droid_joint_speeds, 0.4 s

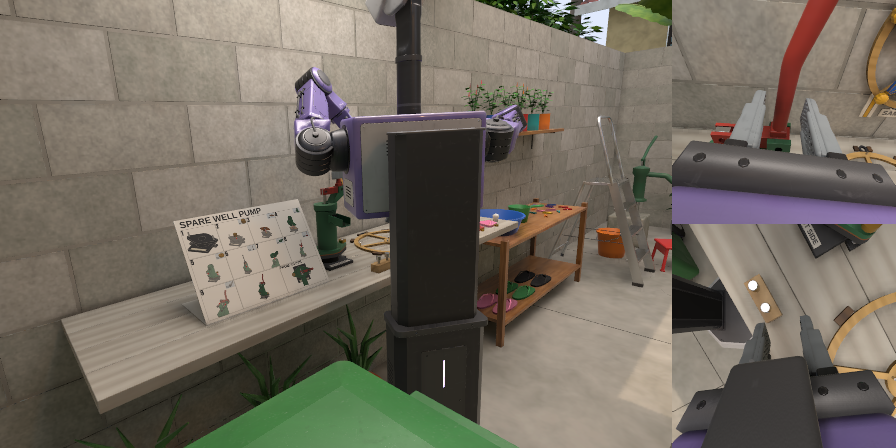R joints 107 46 54 122 -57 -46 -32, 381 -57 959, -11 49 -87, 98 21 0, 36. L joints 133 -3 47 122 -72 -127 7, 489 109 1125, 83 53 -16, 51 -85 -12, 40. Torso joints 822. Base. Camera -929 364 1282, 96 -16 -23, -17 -98 -5

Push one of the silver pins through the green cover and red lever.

[0.00, 0.00, 0.00, 0.00, 0.00, 0.00, 0.00, 0.61, 0.04, -0.02, 0.09, 0.05, 0.12, -0.05, 0.04, 0.57, 0.001, 0.000, 0.000, 0.000]
